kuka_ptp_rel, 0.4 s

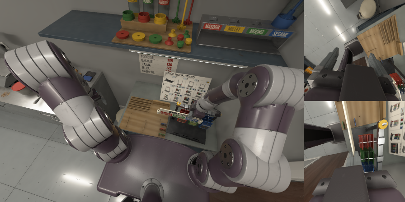R joints 0 6 35 116 23 25 -110, 348 -149 347, 0 17 -99, 100 -3 0, 3. L joints 50 2 30 113 0 34 -1, 253 423 391, 0 1 -100, 76 -65 0, 94. Torso joints 972. Base. Camera 8 17 984, 52 13 -85, 24 -97 0

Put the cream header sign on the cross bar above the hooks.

R: PTP_REL {A1 14.02, A2 8.70, A3 -7.28, A4 -14.25, A5 -6.19, A6 14.18, A7 -3.81}
R: GRIP(0.0)
L: PTP_REL {A1 0.01, A2 -0.02, A3 -0.02, A4 0.06, A5 0.01, A6 -0.02, A7 -0.02}
